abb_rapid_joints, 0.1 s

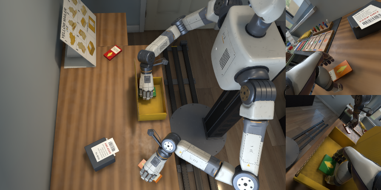R joints 24 29 -48 101 63 -69 -47, 419 -48 33, 0 0 -100, 0 100 0, 53, tips 15 10 125, 21 78 126, 4 78 126, -12 79 121, -28 74 109. L joints 6 55 -33 113 11 -80 86, 455 376 40, 0 0 -100, -73 -68 0, 78, tips 15 -1 125, 21 -94 126, 3 -93 125, -12 -94 121, -28 -95 107. Torso joints 763. Camera 568 620 1256, -8 -47 -88, -100 8 5
T_ROB_R: MoveAbsJ [24.3,29.0,-47.7,100.9,63.3,-69.4,-46.7], vmax, fine, tool0;
T_ROB_R: g_MoveTo 53.2;
T_ROB_R: Set_thumb [14.7,9.8,124.6];
T_ROB_R: Set_index [20.8,77.8,125.6];
T_ROB_R: Set_middle [4.1,78.2,125.5];
T_ROB_R: Set_ring [-12.4,78.9,121.4];
T_ROB_R: Set_little [-28.0,73.9,109.3];
T_ROB_L: MoveAbsJ [5.9,54.8,-32.6,112.9,11.0,-79.6,85.8], vmax, fine, tool0;
T_ROB_L: g_MoveTo 77.9;
T_ROB_L: Set_thumb [15.2,-0.5,124.7];
T_ROB_L: Set_index [21.1,-93.8,125.5];
T_ROB_L: Set_middle [3.5,-93.1,124.8];
T_ROB_L: Set_ring [-12.1,-93.6,121.2];
T_ROB_L: Set_little [-28.1,-95.1,107.0];
Set_torso [762.7];

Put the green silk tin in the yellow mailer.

T_ROB_R: MoveAbsJ [23.4,28.9,-47.9,100.0,62.6,-67.8,-47.5], vmax, fine, tool0;
T_ROB_R: g_MoveTo 38.4;
T_ROB_R: Set_thumb [14.4,26.1,123.5];
T_ROB_R: Set_index [20.6,68.7,124.5];
T_ROB_R: Set_middle [4.2,72.0,124.3];
T_ROB_R: Set_ring [-12.4,77.5,121.3];
T_ROB_R: Set_little [-27.9,73.8,109.3];
T_ROB_L: g_MoveTo 78.0;
T_ROB_L: Set_thumb [15.6,0.0,124.3];
T_ROB_L: Set_index [21.2,-93.6,125.6];
T_ROB_L: Set_middle [3.5,-93.2,124.8];
T_ROB_L: Set_ring [-12.0,-93.4,122.0];
T_ROB_L: Set_little [-28.2,-94.8,107.5];
